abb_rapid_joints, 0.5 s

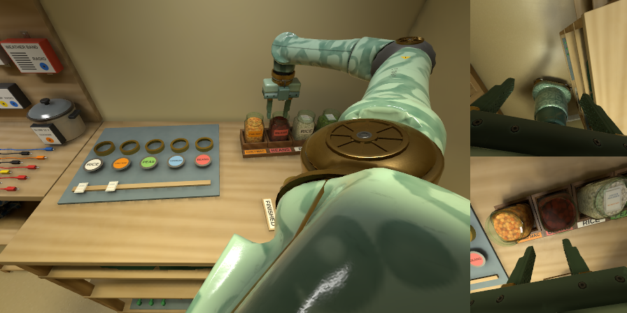R joints 77 100 -83 81 124 -97 66, 277 -679 177, -2 0 -100, -83 -56 1, 46. L joints 62 -23 21 65 40 -164 66, 570 149 186, -3 0 -100, 0 -100 0, 110. Torso joints 401. Base. Head -59 45. Camera 87 -71 581, 36 -61 -70, -86 -51 0
T_ROB_R: MoveAbsJ [76.9,100.2,-83.3,80.7,123.8,-97.1,65.7], vmax, fine, tool0;
T_ROB_R: g_MoveTo 46.5;
T_ROB_L: MoveAbsJ [62.1,-23.4,20.6,64.9,40.1,-163.8,65.9], vmax, fine, tool0;
T_ROB_L: g_MoveTo 110.0;
Set_torso [400.6];
Set_base [0.0,0.0,0.0];
Set_head [-59.3,44.7];

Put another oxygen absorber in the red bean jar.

T_ROB_R: MoveAbsJ [73.7,90.9,-79.7,92.6,119.1,-96.6,87.5], vmax, fine, tool0;
Set_base [0.0,0.1,0.0];
